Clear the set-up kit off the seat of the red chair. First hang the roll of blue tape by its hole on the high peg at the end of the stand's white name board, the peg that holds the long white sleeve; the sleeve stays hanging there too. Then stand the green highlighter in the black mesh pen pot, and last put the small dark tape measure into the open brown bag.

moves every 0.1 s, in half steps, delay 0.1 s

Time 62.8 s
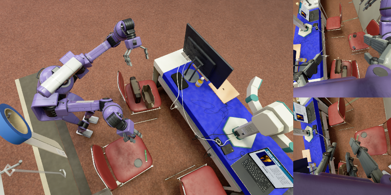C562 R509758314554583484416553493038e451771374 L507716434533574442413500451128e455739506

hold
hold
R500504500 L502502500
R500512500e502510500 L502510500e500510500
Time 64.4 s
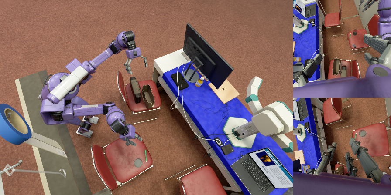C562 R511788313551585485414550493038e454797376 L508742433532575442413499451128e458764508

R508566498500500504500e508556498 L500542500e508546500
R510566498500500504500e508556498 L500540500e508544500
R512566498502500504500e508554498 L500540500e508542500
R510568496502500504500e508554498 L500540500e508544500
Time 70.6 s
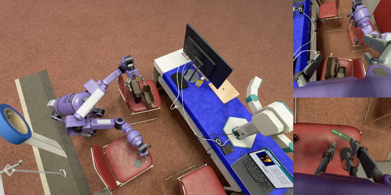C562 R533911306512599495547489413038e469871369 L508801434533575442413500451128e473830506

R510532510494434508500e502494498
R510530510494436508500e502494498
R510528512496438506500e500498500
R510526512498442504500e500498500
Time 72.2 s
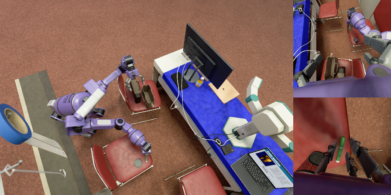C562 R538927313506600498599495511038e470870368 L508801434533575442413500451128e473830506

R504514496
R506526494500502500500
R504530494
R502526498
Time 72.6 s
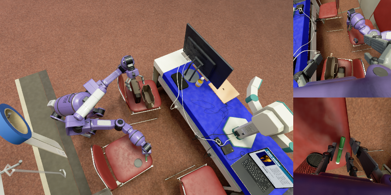C562 R539931312505600498599495510038e470871366 L508801434533575442413500451128e473830506

R500522500
R500520500
R502512500
hold
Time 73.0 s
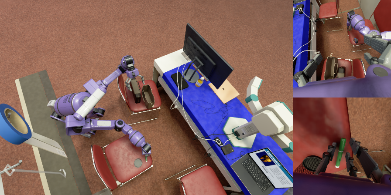C562 R539936312505600498599495510039e469873366 L508801434533575442413500451128e473830506

hold
hold
R500500500500500500462
hold
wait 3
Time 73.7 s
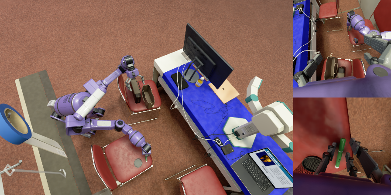C562 R539935312505600498599495510034e469873366 L508801434533575442413500451128e473830506

hold
hold
hold
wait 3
Re498510496
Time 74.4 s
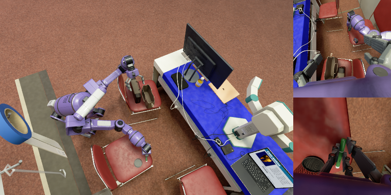C562 R539936312505600498599495510016e469873366 L508801434533575442413500451128e473830506

Re496518494
R498496500e496516496
R492472502e498502508
R486446504e500490518
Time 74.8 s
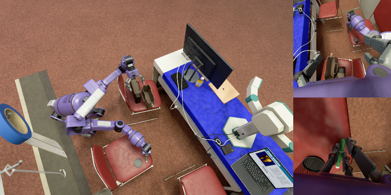C562 R539934312505600498599495510015e469876366 L508801434533575442413500451128e473830506

R482428504e500490516
R480422506e498500508
R478420504500502500500e500500504
R478420502502506498500e502494500
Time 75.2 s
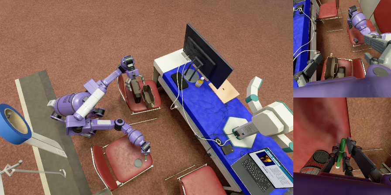C562 R535918313506600497599494510015e468875369 L508801434533575442413500451128e473830506

R478420498506518492500e502498494
R480426490508528484500e500504494
R484446484510536478500e498508500
R490462482510540476500e496514500
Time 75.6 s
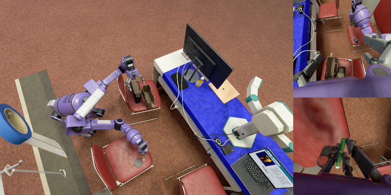C562 R530901312516599500598484494015e468876369 L508801434533575442413500451128e473830506

R492474482510540476500e492520506
R494480482510540476500e492518508
R496488482510540476500e492520510
R498490482510540476500e488528510
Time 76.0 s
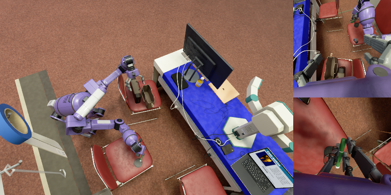C562 R528895308535594499587467462015e467880371 L508801434533575442413500451128e473830506

R498492480508540474500e486532508
R496492480508540474500e486530510
R498492482510540476500e486528512
R498492482510540476500e484528514
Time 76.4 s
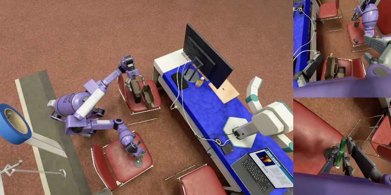C562 R528893304552585492562456435015e463887373 L507801434533575442413500451128e473830506

R496492480508540474500e480534512
R496492480508540474500e480534514
R498492480508540476500e482528514
R498490480508540476500e478532514
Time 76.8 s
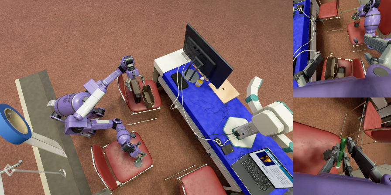C562 R527891300563575479530452417015e459894376 L508801434533575442413500451128e473830506

R496492480508540474500e476532514
R496492480510540474500e476532516
R496492480510540474500e478528514
R496492480508540474500e476528512
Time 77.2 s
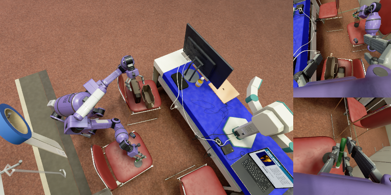C562 R526889295568564464493457410015e454900379 L508801434533575442413500451128e473830506

R496492480508540474500e476528512
R494492480508540474500e478526508
R494492480508540474500e482516516
R496492480508540476500e486512512
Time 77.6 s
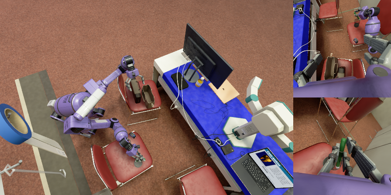C562 R525887290565554447458467415015e450905382 L508801434533575442413500451128e473830506

R496492482510540476500e488512504
R494492480510540474500e490514498
R494490480508540474500e494510498
R494492480508538476500e498502502
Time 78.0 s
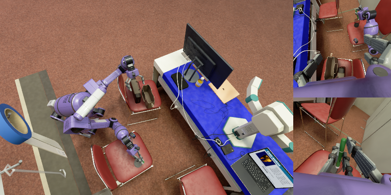C562 R524886286556546431429484432015e448908382 L507801434533575442413500451128e473830506

R496494484508534478500e500502492
R496494488506528482500e502502488
R498496492504516490500e502500494
hold
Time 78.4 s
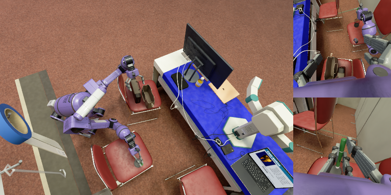C562 R523884283545542421413499450015e448908381 L508801434533575442413500451128e473830506

hold
R500504500
R498524502
R498544504
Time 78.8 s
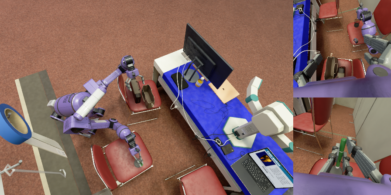C562 R523885283545542421413500451015e447909381 L508801434533575442413500451128e473830506

R498556504e470532502
R498560502e466542486
R498558502e466540486
R500556500500500500500
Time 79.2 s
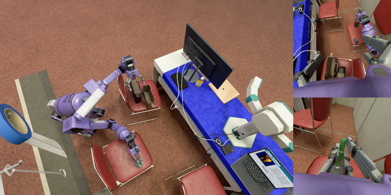C562 R522897283544542421413500451015e440917380 L508801434533575442413500451128e473830506

R500548500
R500542500
R500534500
R500526500
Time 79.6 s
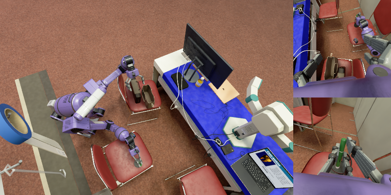C562 R522908283545542421413500451015e436920380 L508801434533575442413500451128e473830506

R500514502
hold
hold
hold
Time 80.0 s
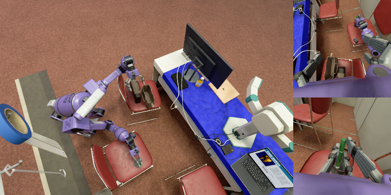C562 R522910284545542421413500451015e435921380 L508801434533575442413500451128e473830506

R500500498500500500511
hold
R500500500
hold
hold
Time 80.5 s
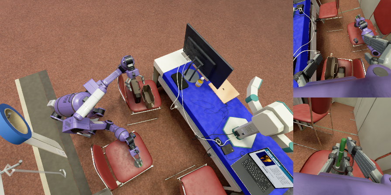C562 R522910284545542421413500451024e435921380 L508801434533575442413500451128e473830506

hold
hold
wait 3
R500498502
R496486506
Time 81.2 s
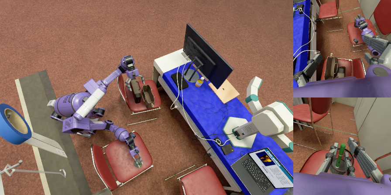C562 R522910284545542421413500451027e435921380 L508801434533575442413500451128e473830506

R492474512e500502496
R492468516e496508488
R490468516e500502496
R488460520e502498502
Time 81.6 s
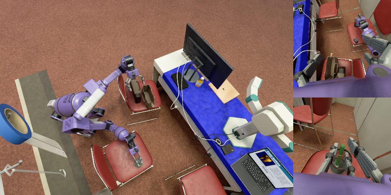C562 R521905286545542421413500451027e435921379 L508801434533575442413500451128e473830506

R484454528e500502494
R480452534
R480452536e500498502
R484458532e500504488
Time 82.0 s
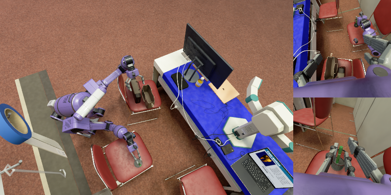C562 R517895293545542421413500450027e435921380 L508801434533575442413500451128e473830506

R486472520e502502492
R494488510e502500500
R498496504
hold
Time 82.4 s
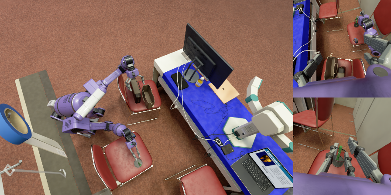C562 R514889297545542421413500451027e435921379 L508801434533575442413500451128e473830506

hold
hold
R500496498e502494502 L500496500e500500500
R500488500e502486506 L498490500e502492498
R500478500e502478506 L498480500e502484494
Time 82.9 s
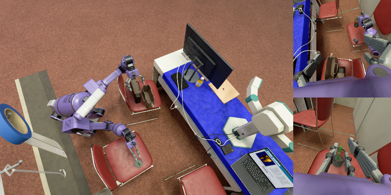C562 R514888297545542421413500451027e435920379 L507800434533575442413500451128e473829506

R500468500e504470506 L498468500500500498500e502474492
R500460500e504462506 L498460500e502466492
R498450502e504454506 L498452500e500458490
R498442500e506448506 L498442500e500450486
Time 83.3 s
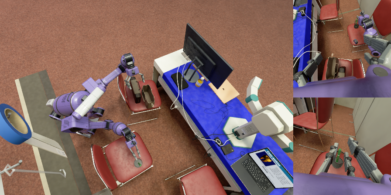C562 R514879297545542421413500451027e437911381 L507791434533574442413500451128e474821503

R498448500500500498500e502450504 L498448502e496452492
R500458500e496454502 L498458500e492458500
R500458500e494454502 L500460500e490460502
R500456500e494452502 L500456500e490458502
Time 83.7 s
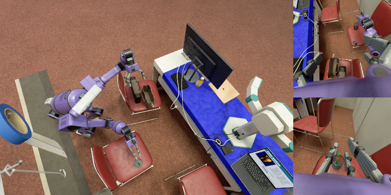C562 R514868297545542421413501451027e436900381 L507780434533574442413500451128e472811502

R500456500e494450502 L498456500e488456502
R500460500e492452502 L498458500e488458504
R500458500e492452502 L500458500500500498500e488458502
R500460500e492452502 L500460500e488458504
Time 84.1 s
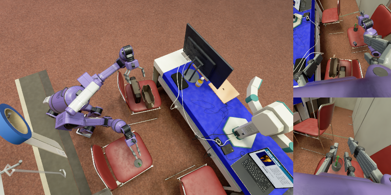C562 R514858297545542421413501451027e435889382 L506770434533574442413501451128e470801502

R500462500e490452502 L500464500e486460506
R500462500e490452502 L500460500e486458504
R500460500e490452502 L500460500e488456504
R500460500e490452502 L500462500e488458504
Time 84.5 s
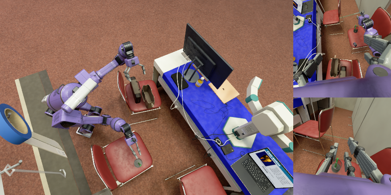C562 R514849297545542421413501451027e433878382 L506761434534574442413501451128e467791503

R500460500e492452502 L502462500e488458504
R500462500e492452502 L502460500e488456502
R500464500e492452502 L500462500e488458502
R500462502e492452502 L500462500e490458502
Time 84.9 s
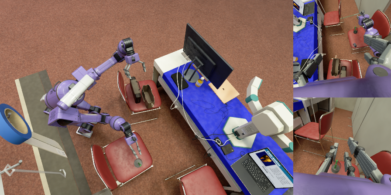C562 R514840297545542421413501451027e431867382 L506753434533574442413501451128e465781504

R500462502e492452500 L502460500e490458502
R502462500e494452500 L502462500e490456502
R502464498e494454502 L502464500e490458502
R500466500e494454502 L502464500e492460502
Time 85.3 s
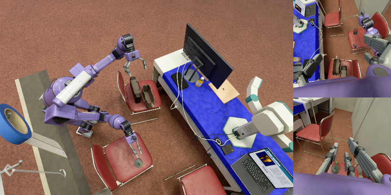C562 R514832297545542421413501451027e430856383 L507744434534574442413501451128e463772504

R500470502e492456504 L502468500500500502500e490462504
R500476500e490460504 L502476498e490466508
R500486500500500502500e494474502 L502486500e492480506
Re500488502 L502496500
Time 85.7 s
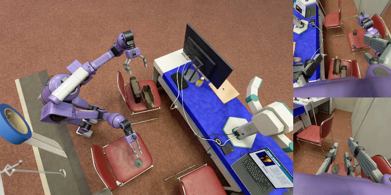C562 R514826297545542421413500451027e428848383 L507739434533574442413500451128e461765505

R500502500
hold
hold
R500496500
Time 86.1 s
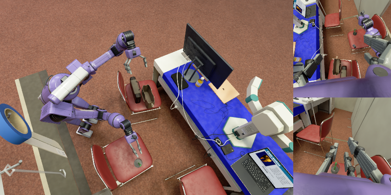C562 R514827297545542421413500451027e428848384 L507739434533574442413500451128e461765505

R500496498 L500500500500500500460
R500478484504496504500 L506528490500498500460e486500518
R500452468510490508500 L510564478502496502460e478516532
R498432454514486510500 L512590472502494502500e480526532
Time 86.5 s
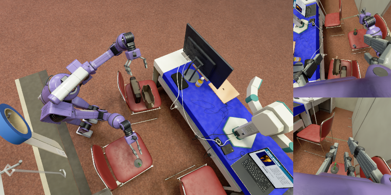C562 R514822294546546424415499448027e432845380 L509746431533575443414500449128e458766508

R498422446516484512500 L514604468502494504500
R498418444516484514500 L516610466502494504460
R498418444516484514500 L516610466504494504471e502544510
R498418444518484514500 L516608466504494504500
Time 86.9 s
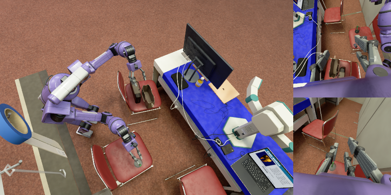C562 R514804281549560437422498437027e446827366 L512770424535577447417499445088e456775513

R498418444518482514500 L516608464502494504500
R498418446516482512500 L514608466502494502500
R496420446516484512500 L514608466504494502500
R496432454514486510500e516386450 L516608466504494504500
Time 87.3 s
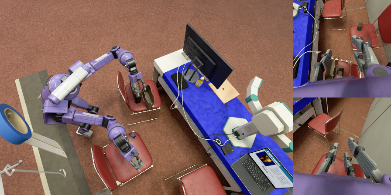C562 R513786269550573452431499427027e454803349 L516794416535579450420499441072e458784512

R498448464510490508500 L516608464504494504500
R500468482504494504500 L516606466502494502500
L514604468502494502500
L512590472502494502500
